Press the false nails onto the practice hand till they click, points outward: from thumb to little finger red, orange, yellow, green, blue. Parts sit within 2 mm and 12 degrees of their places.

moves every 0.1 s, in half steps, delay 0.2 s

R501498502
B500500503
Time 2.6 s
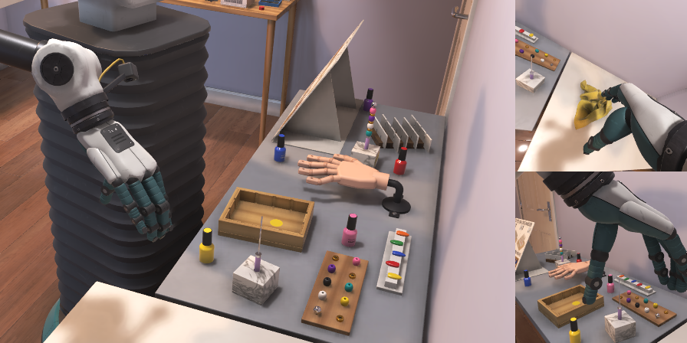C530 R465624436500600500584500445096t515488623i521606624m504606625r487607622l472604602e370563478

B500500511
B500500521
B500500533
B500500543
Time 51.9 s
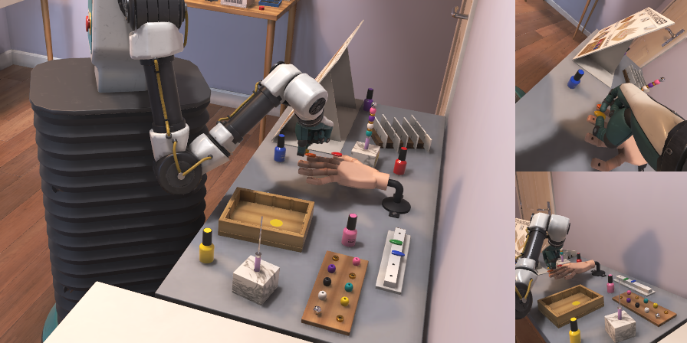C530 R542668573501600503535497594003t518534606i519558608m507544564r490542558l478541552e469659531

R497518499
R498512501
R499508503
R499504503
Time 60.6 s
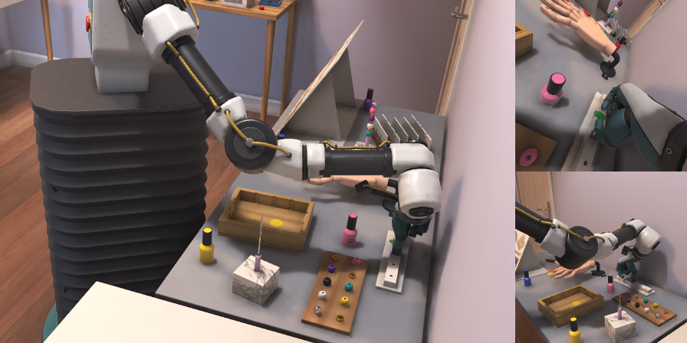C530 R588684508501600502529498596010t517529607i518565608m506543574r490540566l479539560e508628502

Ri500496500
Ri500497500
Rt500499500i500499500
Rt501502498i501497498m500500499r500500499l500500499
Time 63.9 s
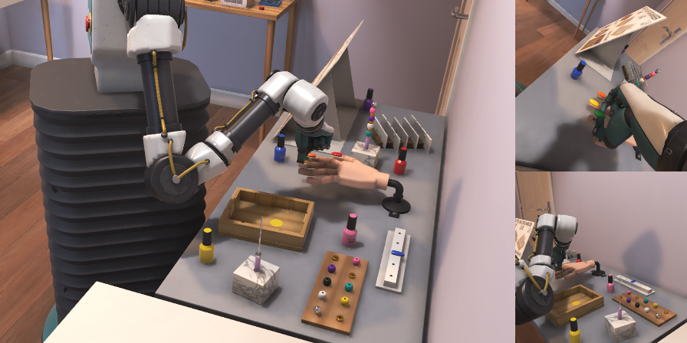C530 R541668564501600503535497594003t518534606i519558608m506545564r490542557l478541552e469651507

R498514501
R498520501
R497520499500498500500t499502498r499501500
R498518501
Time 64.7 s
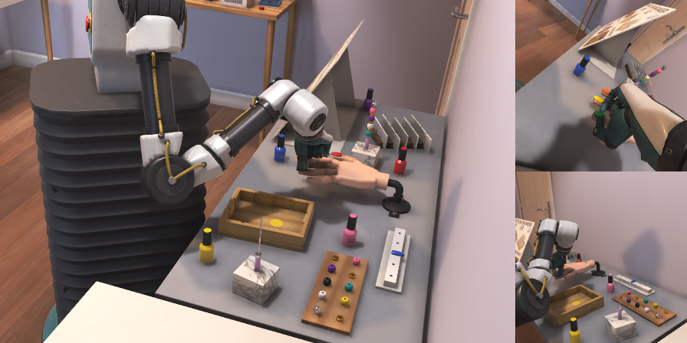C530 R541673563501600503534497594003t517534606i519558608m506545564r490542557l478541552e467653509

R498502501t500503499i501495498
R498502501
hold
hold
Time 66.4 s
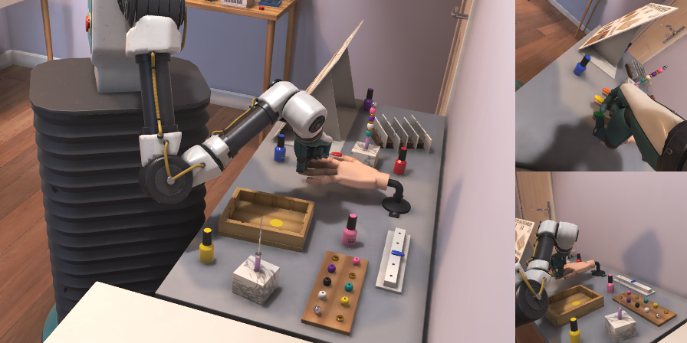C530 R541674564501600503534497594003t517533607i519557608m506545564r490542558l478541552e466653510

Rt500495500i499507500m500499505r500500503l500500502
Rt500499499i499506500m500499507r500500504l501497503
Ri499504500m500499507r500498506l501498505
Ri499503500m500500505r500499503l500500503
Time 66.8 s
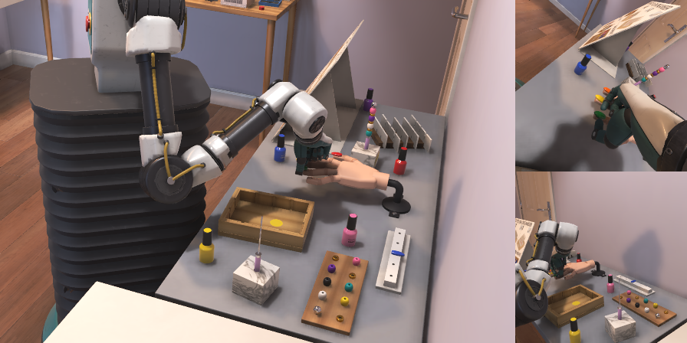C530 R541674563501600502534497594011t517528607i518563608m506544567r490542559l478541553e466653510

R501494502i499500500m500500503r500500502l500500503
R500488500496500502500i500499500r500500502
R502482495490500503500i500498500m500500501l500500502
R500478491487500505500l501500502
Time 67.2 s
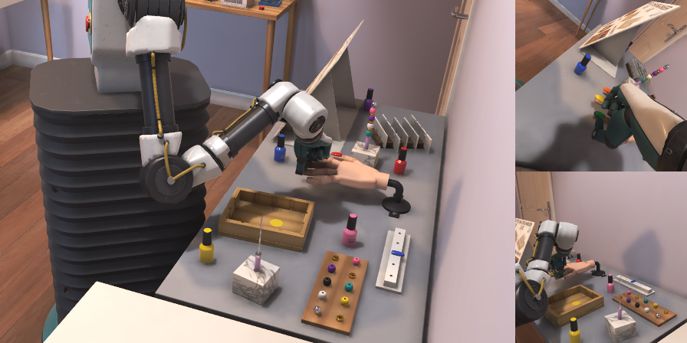C530 R541674563501600502534498594011t517529606i517567608m506544573r490541563l478539557e466653510

R502482490485500505500r500499501
R502488490487500505500
R502494495490500503500r500499501
R499496498
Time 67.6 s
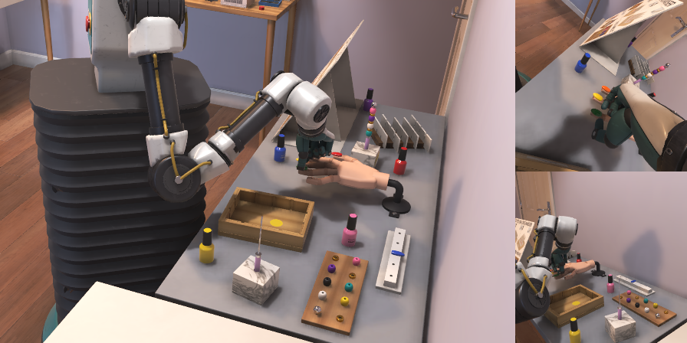C530 R541671561498600494534507594010t517529606i517565608m506543574r490541565l479539560e470654513

hold
hold
R495498496
R495498491
R494502488
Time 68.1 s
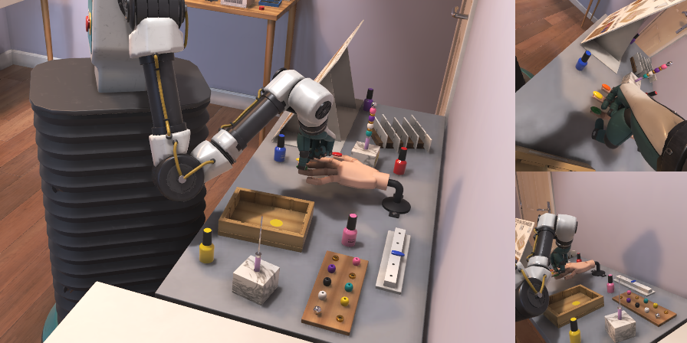C530 R541671560497600491534510594010t517529606i517565608m506543574r490540566l479539560e471655516

R495506489
R495512494
R497516499
R499518503
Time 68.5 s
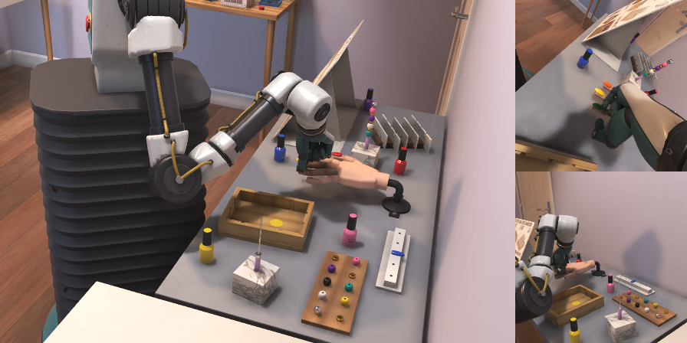C530 R541672558497600491534510594010t517529606i517565608m506543574r490540566l479539560e470653510

R498522501
R497526499
R496530497i499503504
R495530496i499504506
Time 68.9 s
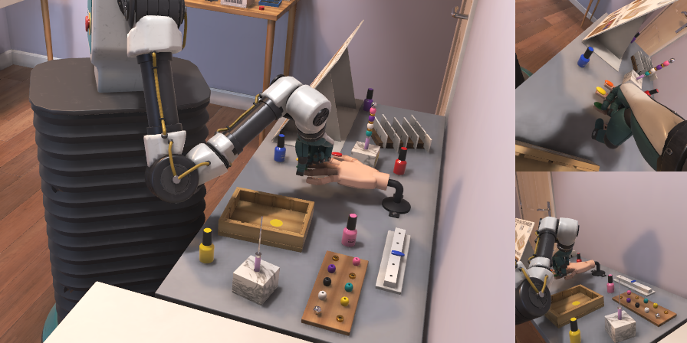C530 R541673558498600492534508594009t517529606i518562604m506543574r490540566l479539560e469653510

R493532495i498506508
Ri498508510
Ri497510511
Ri497511512
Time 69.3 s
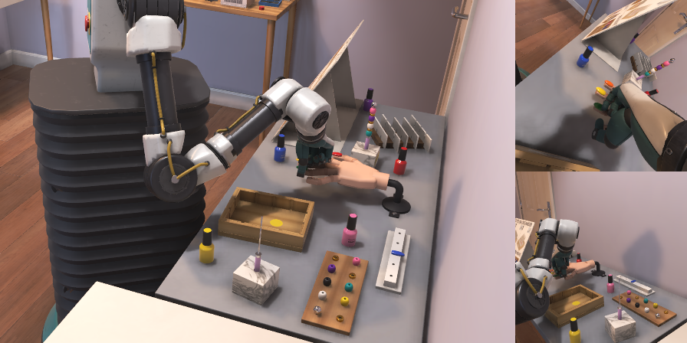C530 R541674559499600493534507594008t517529606i519560601m506543574r490540566l479539560e469653511

Ri497513513
hold
R491528491i497514512
R494522492i497515512
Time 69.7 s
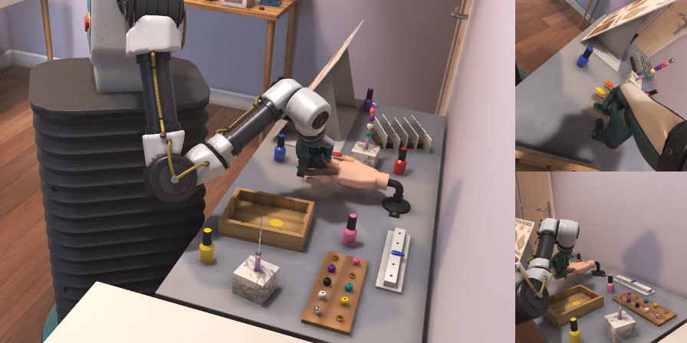C530 R541674559499600494534506594008t517529606i519560602m506543574r490540566l479539560e469653511

R494512492
R495498494i497515510
R500484491496506502500
R506470486502516499500
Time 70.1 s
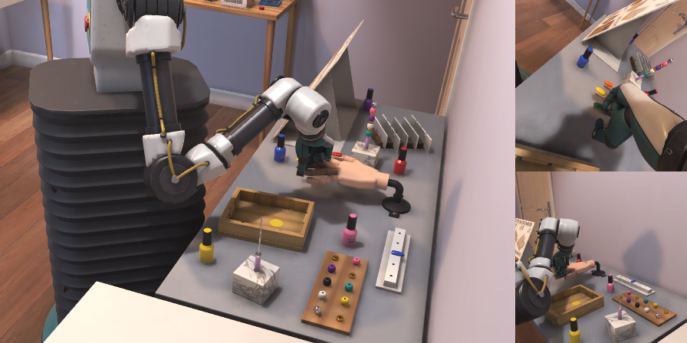C530 R541673558498600493534507594009t517529606i518562606m506544574r490540566l479539560e469652509

R519462475507532496500i498509502
R527462461511550495500i500497497
R536470448512564492500i502491494
R543478440509574491500i502490495
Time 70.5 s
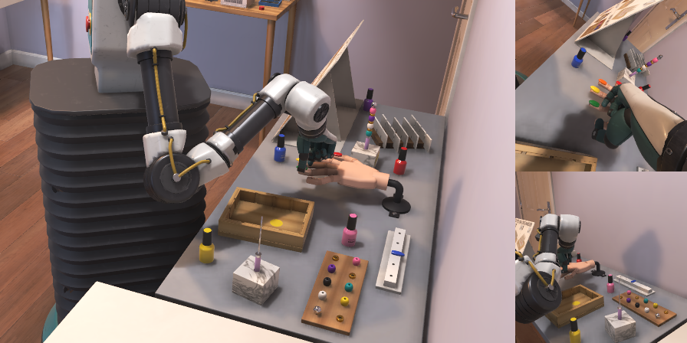C530 R543668554498600496547505588016t517529606i515576614m506544574r490540566l479539560e470642493

R549486437505578493500
R554494434503580496500i500497499
R558498433500582500500i500499499
R557500431498584501500
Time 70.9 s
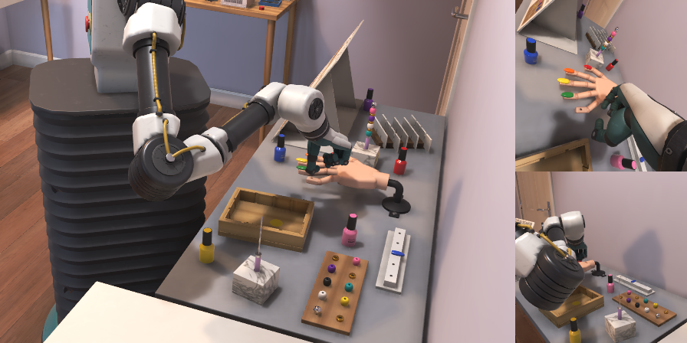C530 R551664544502600501580498560011t517529606i517566609m506544574r490540566l479539560e468630481

R555498432498586501500
R554498430497584499500
R554498430498584501500
R554500430498584501500
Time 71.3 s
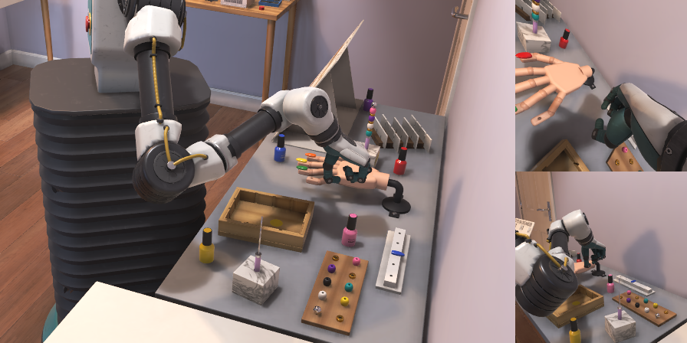C530 R562664530502600501600497509010t517529606i517565608m506544574r490540566l479539560e469638488

R555502432498584501500
R552506435498584501500
R548516440498584501500
R543532444498584501500
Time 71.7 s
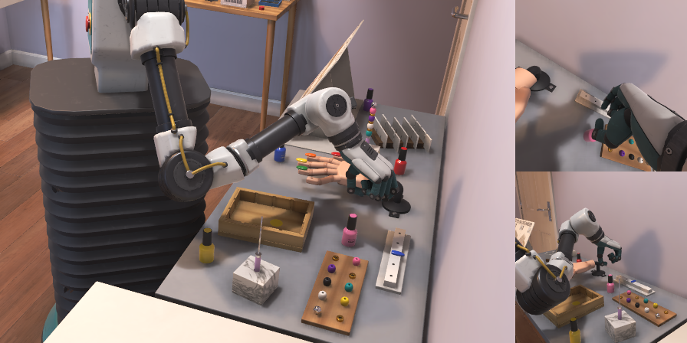C530 R574664514503600499585497448010t517529606i517565608m506544574r490540566l479539560e482648507

R536544452498580501500
R528552463498572501500
R521546476498558501500
R514536484500542500500
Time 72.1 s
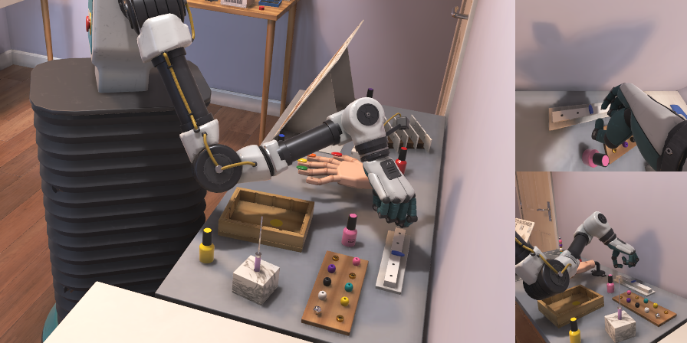C530 R582670503502600498551497414010t517529606i517565608m506544574r490540566l479539560e492648517

R507518492500524500500
R501506497500512500500
hold
hold
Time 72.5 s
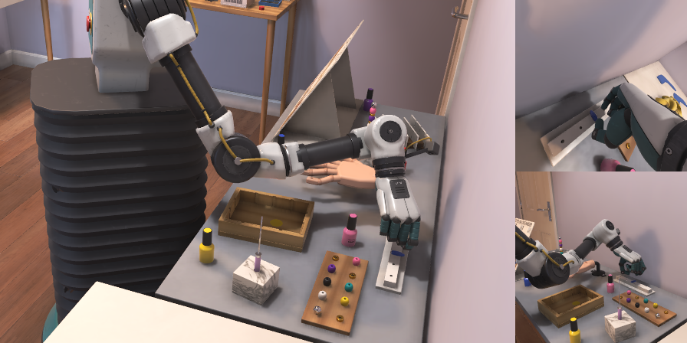C530 R586678499501600498522497403010t517529606i517565608m506544574r490540566l479539560e500646524

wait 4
R496496500
hold
hold
hold
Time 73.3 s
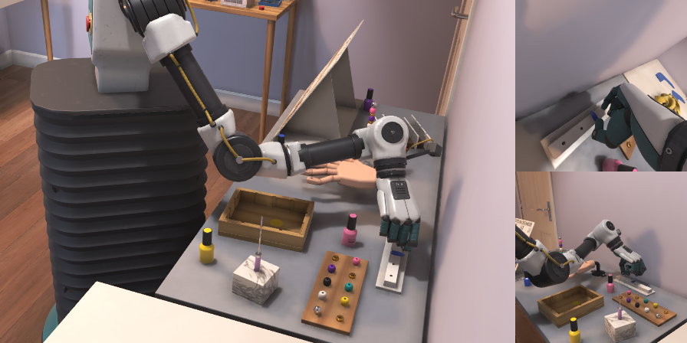C530 R586678499501600497521497402010t517529606i517565608m506544574r490540566l479539560e500646525

R502502499501500502500
R508510498503500501500
R512520496504500500500
R512524496504500500500
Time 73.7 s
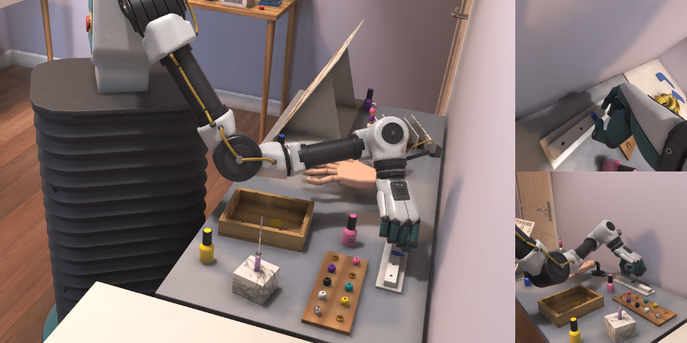C530 R586679498500600498521498402010t517529606i517565608m506544574r490540566l479539560e501646525

R506522499
R502514504
R497506508
R496500511
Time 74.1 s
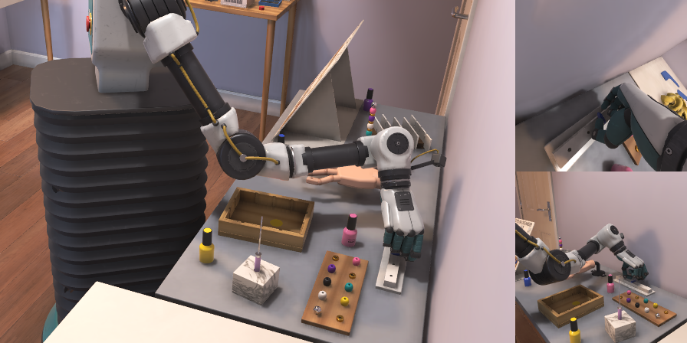C530 R588684498499600500521501402010t517529606i517565608m506544574r490540566l479539560e502645525

R495498512
R495496512
R496496509
R497496508
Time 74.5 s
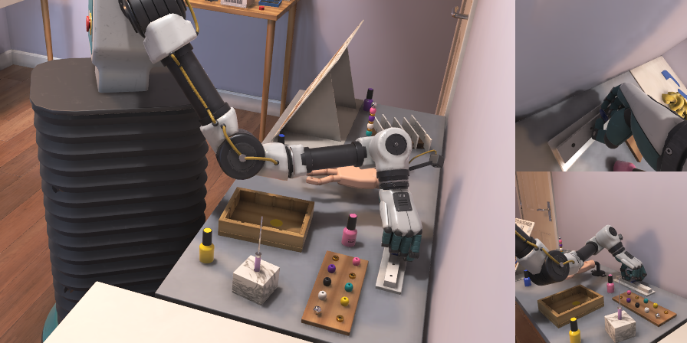C530 R588684500500600500521500402010t517529606i517565608m506544574r490540566l479539560e502645526

hold
hold
hold
R497496504
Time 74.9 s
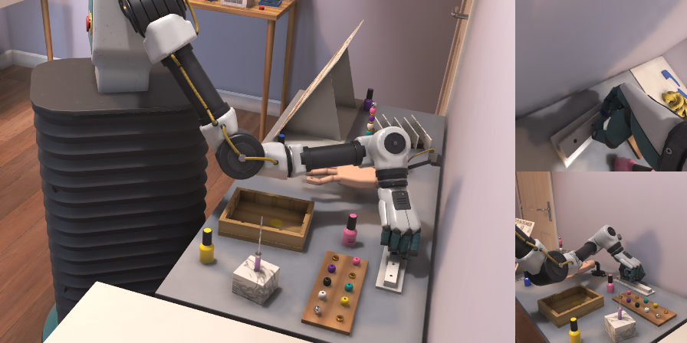C530 R588684501500600500521500402010t517529606i517565608m506544574r490540566l479539560e502646527

hold
hold
R496496502
hold
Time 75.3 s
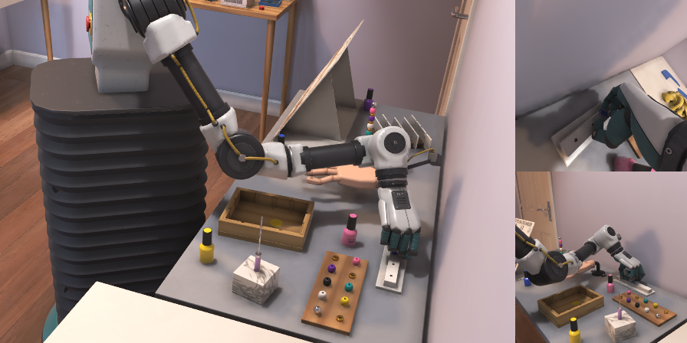C530 R587684501500600500521500402010t517529606i517565608m506544574r490540566l479539560e502646527

hold
hold
R497492499
R498488496
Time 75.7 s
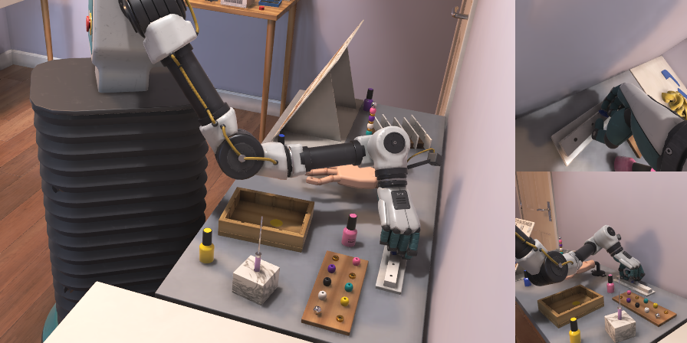C530 R587684501500600500521500402010t517529606i517565608m506544574r490540566l479539560e501646527

R494480492497498499500
R490476489497496499500
R487476491495496498500
R488480495
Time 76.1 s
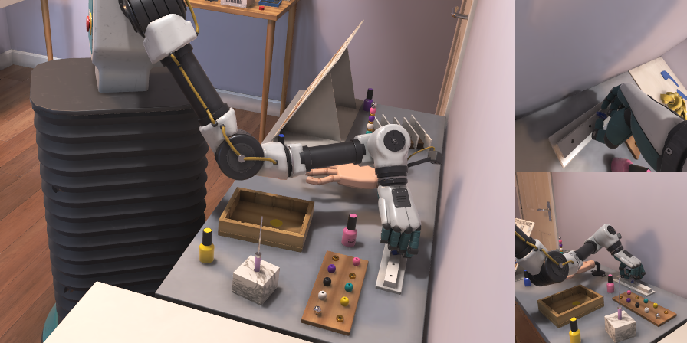C530 R587682500500600499522499402010t517529606i517565608m506544574r490540566l479539560e501646526

R492488497497498499500
hold
hold
hold
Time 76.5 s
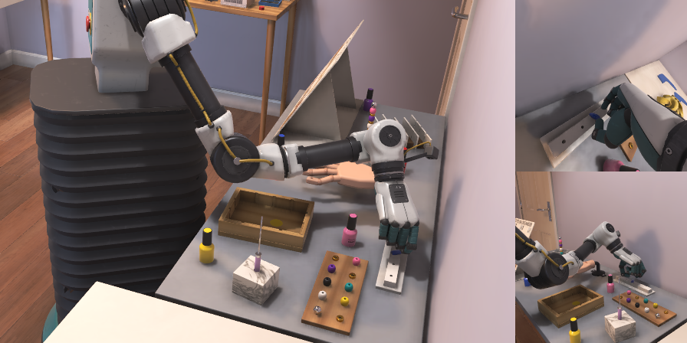C530 R585680499501600497523497403010t517529606i517565608m506544574r490540566l479539560e499647524

R498500501500496500500
R500508500500494500500
R500514500500492500500
R500518500500494500500
R498516501
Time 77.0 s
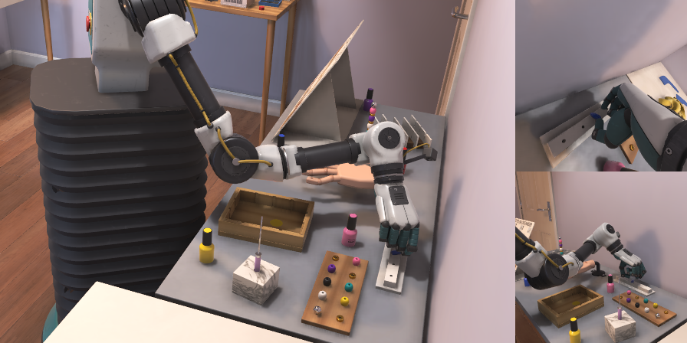C530 R586681499500600498526497403010t517529606i517565608m506544574r490540566l479539560e499647524

R498510501
R498504501
R498502501
hold
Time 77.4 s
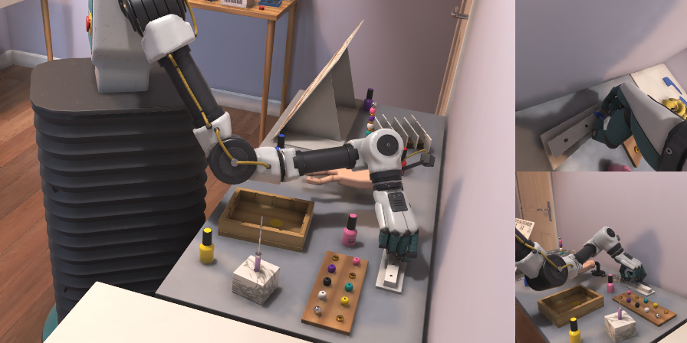C530 R586685499500600498528498404010t517529606i517565608m506544574r490540566l479539560e498647524

hold
hold
Rt501504500i501495500
hold
R496500502
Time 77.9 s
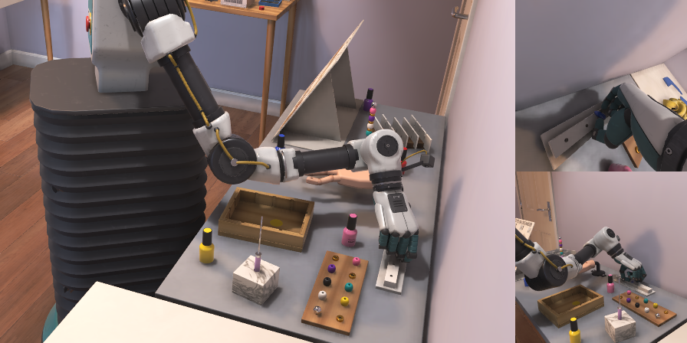C530 R586685498501600498528498404010t517529606i517565608m506544574r490540566l479539560e498647524

Ri500495500
Rt500501501
Rt500502501
Rt500503500i500501500
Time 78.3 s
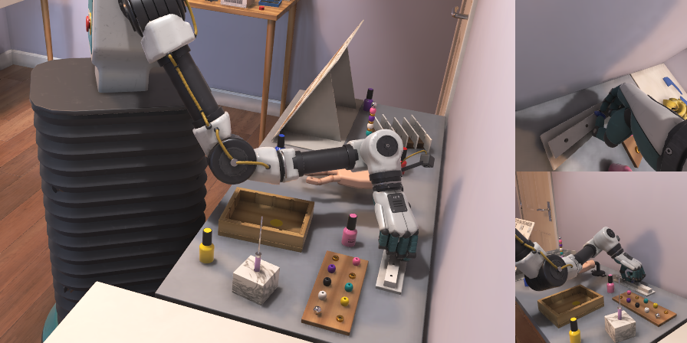C530 R586685498501600497528497404003t518534606i518559607m506544574r490540566l479539560e498647524

Rt500499500i500499500
Rt500501499i501497499m500500499r500501498l500500498
Ri501496499m500500497r500500497
Rt500502499l501500497
Rt500503499i500496499m500500497r500500497
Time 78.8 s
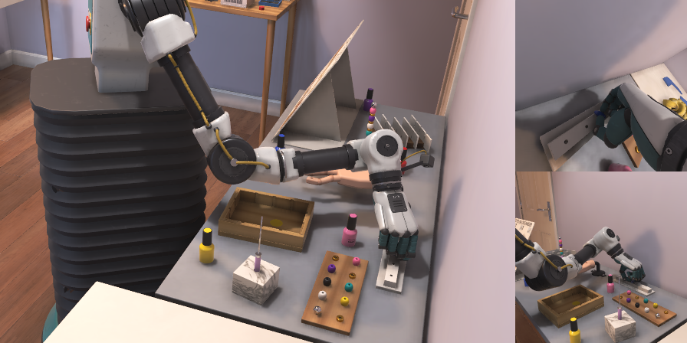C530 R586685499501600497528497404001t518534606i518558607m506543574r490540566l479539559e498647524

Rm500500497r500500497l501501497
Rm500500497
Rm500500497r500500497l500500498
Rm500500497l500500498
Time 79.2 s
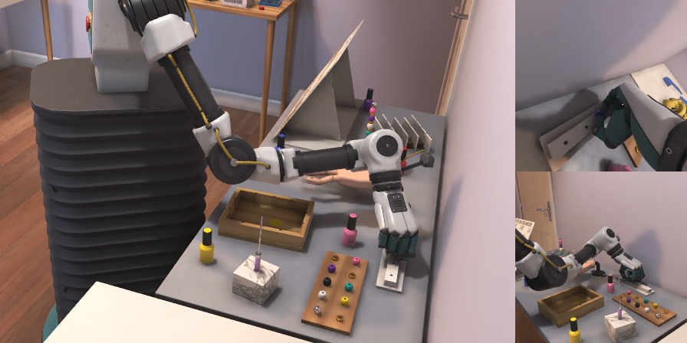C530 R586685499501600497528497404001t518534606i518557607m506544570r490540562l479539556e498647524

hold
Rm500501498r500501498l500501498
hold
R498498501
R498496501m500500499r500502499l500501499
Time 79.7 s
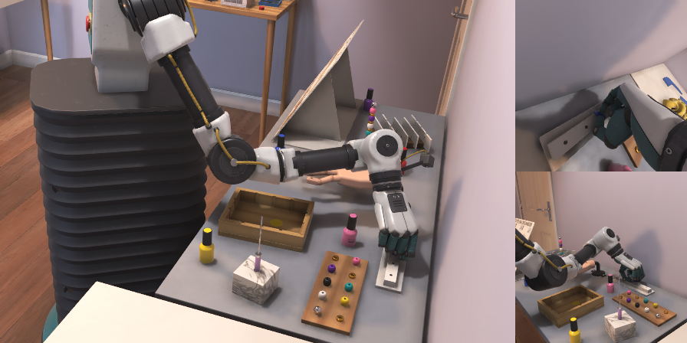C530 R586685499501600497528497404002t518534606i518557608m506544565r490541558l478540553e498647524

R498490501
R499484503
R499474503500498500500t500505498i501496498
R496466505500494500500
R493452513500480500500
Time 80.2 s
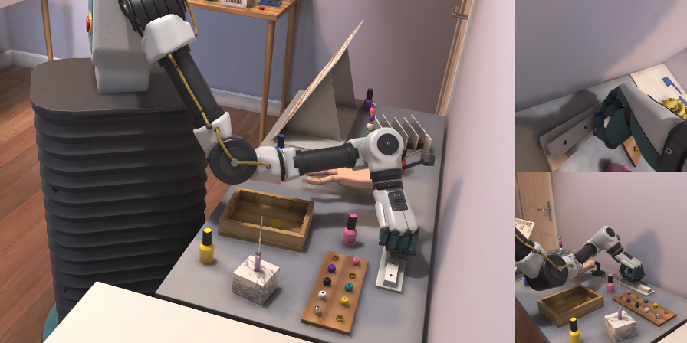C530 R586683499500600498528498404002t518534606i518557608m506544565r490542557l478541552e498647524

R491442522499464498500
R487432536500444500500
R483432547500428500500
R482442561500420500500
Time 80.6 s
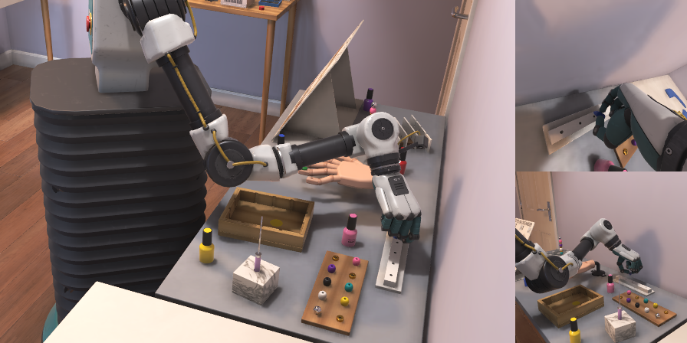C530 R585673503501600498549497413002t518534606i519557608m506544565r490542557l478541552e494648519

R480458571500416500500
R476476582500414500500
R472488586502414499500
R464496588503414501500
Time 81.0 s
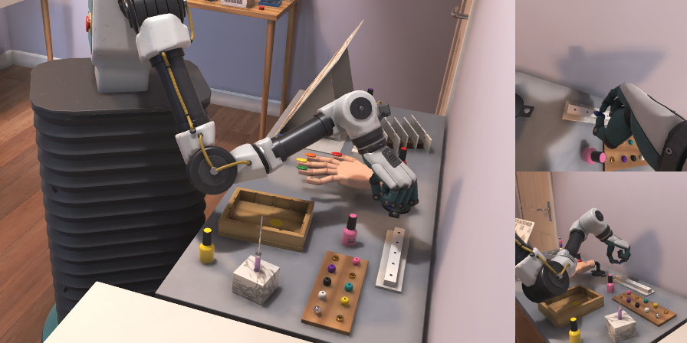C530 R582664514502600498584497446002t518534606i519557608m506544565r490542557l478541552e488649513

R456498585503414501500
R446498579500414500500
R439498574502416499500
R432498568503414501500
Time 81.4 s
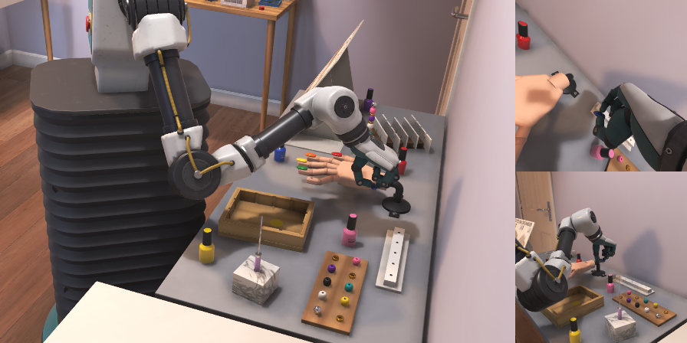C530 R575664530503600499600497501002t518534606i519557608m506544565r490542557l478541552e480648507

R427500560503414501500
R422502553501414502500
R422506549501416502500
R429512545501422502500
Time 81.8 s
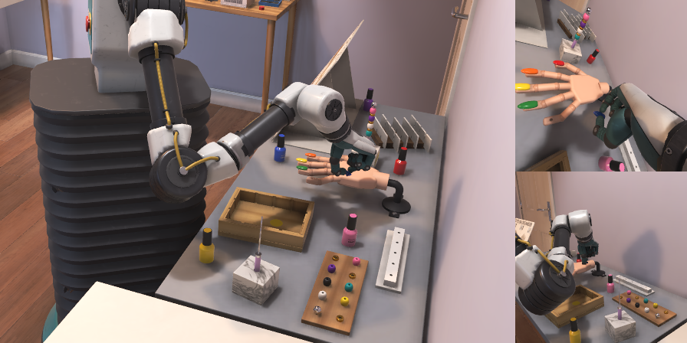C530 R561664543503600501582497557002t518534606i519557608m506544565r490542557l478541552e474642494

R439516542501430502500
R456514533503450501500
R472510523502468504500
R488506511501484502500
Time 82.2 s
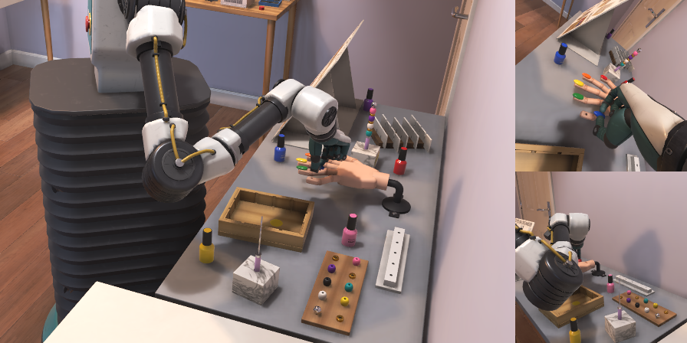C530 R548667551502600501544498590002t518534606i519557608m506544565r490542557l478541552e473635486

hold
hold
hold
hold
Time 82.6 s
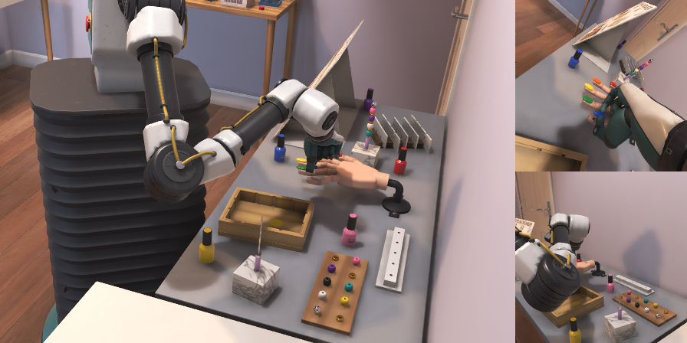C530 R546668553501600502535497594002t518534606i519557608m506544565r490542557l478541552e473637488

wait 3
R499506503
R499512503
R498520501
R498520501500502500500
R498516501
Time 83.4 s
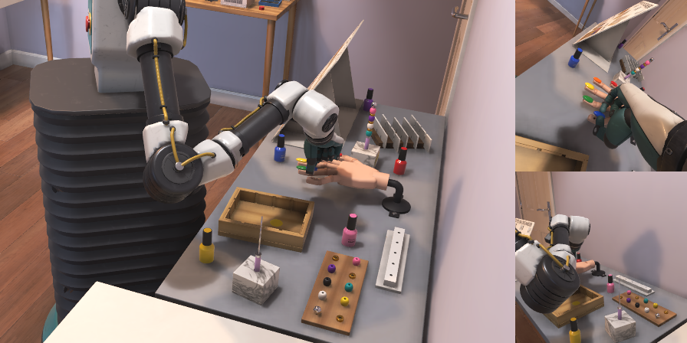C530 R546669553501600503535497594002t518534606i519557608m506544565r490542557l478541552e472638489

R499510503
R499508503
R499506503
R499504503
